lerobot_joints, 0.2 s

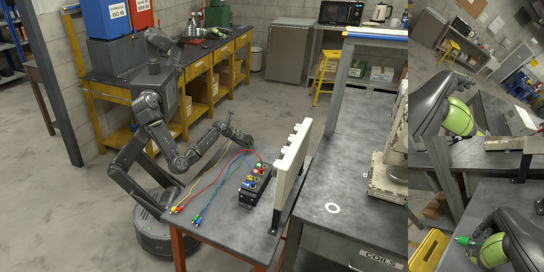R joints 33 22 -50 108 12 -66 92, 514 6 43, 19 63 -75, 95 -32 -2, 9, tips 16 29 125, 15 65 125, 6 43 74, -10 40 66, -22 39 60. L joints 42 105 15 139 66 -91 149, 352 388 525, 97 -14 -21, -14 -99 1, 96, tips 15 12 123, 21 -106 124, 4 -106 125, -13 -107 122, -28 -104 102. Torso joints 403. Base. Camera 570 -1361 947, -18 82 -54, 98 20 -3
{"right_j1.pos": 32.7, "right_j2.pos": 22.2, "right_j3.pos": -50.2, "right_j4.pos": 108.4, "right_j5.pos": 12.1, "right_j6.pos": -66.3, "right_j7.pos": 92.0, "right_grip.pos": 10, "right_thumb_x.pos": 15.6, "right_thumb_y.pos": 29.4, "right_thumb_z.pos": 124.5, "right_index_x.pos": 15.1, "right_index_y.pos": 64.5, "right_index_z.pos": 125.3, "right_middle_x.pos": 6.4, "right_middle_y.pos": 43.2, "right_middle_z.pos": 74.1, "right_ring_x.pos": -9.6, "right_ring_y.pos": 40.5, "right_ring_z.pos": 65.8, "right_little_x.pos": -21.6, "right_little_y.pos": 39.3, "right_little_z.pos": 59.7, "left_j1.pos": 41.8, "left_j2.pos": 105.2, "left_j3.pos": 15.5, "left_j4.pos": 138.9, "left_j5.pos": 65.7, "left_j6.pos": -91.4, "left_j7.pos": 149.2, "left_grip.pos": 100, "left_thumb_x.pos": 15.0, "left_thumb_y.pos": 12.0, "left_thumb_z.pos": 123.1, "left_index_x.pos": 21.1, "left_index_y.pos": -105.6, "left_index_z.pos": 124.2, "left_middle_x.pos": 4.0, "left_middle_y.pos": -106.2, "left_middle_z.pos": 125.3, "left_ring_x.pos": -12.6, "left_ring_y.pos": -106.9, "left_ring_z.pos": 121.5, "left_little_x.pos": -28.2, "left_little_y.pos": -104.4, "left_little_z.pos": 102.2, "t1.pos": 403.2, "forward.pos": 0.0, "left.pos": 0.0, "turn_left.pos": 0.0}

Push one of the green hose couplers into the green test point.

{"right_j1.pos": 32.5, "right_j2.pos": 22.5, "right_j3.pos": -50.1, "right_j4.pos": 108.5, "right_j5.pos": 12.4, "right_j6.pos": -66.0, "right_j7.pos": 91.9, "right_grip.pos": 10, "right_thumb_x.pos": 15.6, "right_thumb_y.pos": 29.4, "right_thumb_z.pos": 124.5, "right_index_x.pos": 15.6, "right_index_y.pos": 64.1, "right_index_z.pos": 125.3, "right_middle_x.pos": 6.3, "right_middle_y.pos": 43.3, "right_middle_z.pos": 74.4, "right_ring_x.pos": -9.5, "right_ring_y.pos": 40.2, "right_ring_z.pos": 65.0, "right_little_x.pos": -21.5, "right_little_y.pos": 39.3, "right_little_z.pos": 59.8, "left_j1.pos": 41.8, "left_j2.pos": 105.1, "left_j3.pos": 15.4, "left_j4.pos": 138.9, "left_j5.pos": 65.7, "left_j6.pos": -91.4, "left_j7.pos": 149.1, "left_grip.pos": 100, "left_thumb_x.pos": 15.0, "left_thumb_y.pos": 11.9, "left_thumb_z.pos": 123.1, "left_index_x.pos": 21.1, "left_index_y.pos": -105.6, "left_index_z.pos": 124.2, "left_middle_x.pos": 4.0, "left_middle_y.pos": -106.2, "left_middle_z.pos": 125.3, "left_ring_x.pos": -12.6, "left_ring_y.pos": -106.9, "left_ring_z.pos": 121.5, "left_little_x.pos": -28.2, "left_little_y.pos": -104.4, "left_little_z.pos": 102.2, "t1.pos": 403.2, "forward.pos": -0.1, "left.pos": -0.1, "turn_left.pos": 0.0}
